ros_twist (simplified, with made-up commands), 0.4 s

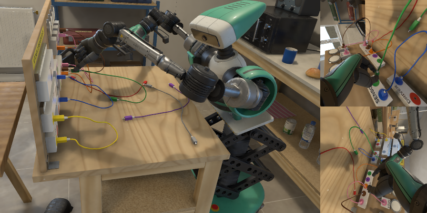R 551 -129 161, 70 -25 -67, 33 94 -1, 18, tips 15 23 124, 15 70 125, 6 43 74, -10 40 66, -21 39 60. L 735 19 154, 75 15 -65, 4 96 27, 1, tips 16 -35 124, 17 -57 125, 6 -45 63, -10 -43 56, -22 -42 51. Base. Camera 715 1016 569, -26 -83 -50, -96 25 9

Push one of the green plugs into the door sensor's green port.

right_twist: {linear: {x: 0.000, y: 0.000, z: 0.000}, angular: {x: 0.00, y: 0.00, z: 0.00}}
right_gripper: {position: 0.019}
right_thumb: {thumb_x: 0.000, thumb_y: 0.000, thumb_z: 0.000}
right_index: {index_x: 0.000, index_y: 0.000, index_z: 0.000}
right_middle: {middle_x: 0.000, middle_y: 0.000, middle_z: 0.000}
right_ring: {ring_x: 0.000, ring_y: 0.000, ring_z: 0.000}
right_little: {little_x: 0.000, little_y: 0.000, little_z: 0.000}
left_twist: {linear: {x: 0.026, y: 0.000, z: -0.008}, angular: {x: -0.01, y: 0.01, z: 0.05}}
left_gripper: {position: 0.000}
left_thumb: {thumb_x: 0.000, thumb_y: 0.000, thumb_z: 0.000}
left_index: {index_x: 0.000, index_y: 0.000, index_z: 0.000}
left_middle: {middle_x: 0.000, middle_y: 0.000, middle_z: 0.000}
left_ring: {ring_x: 0.000, ring_y: 0.000, ring_z: 0.000}
left_little: {little_x: 0.000, little_y: 0.000, little_z: 0.000}
cmd_vel: {linear: {x: 0.000, y: 0.000}, angular: {z: 0.000}}
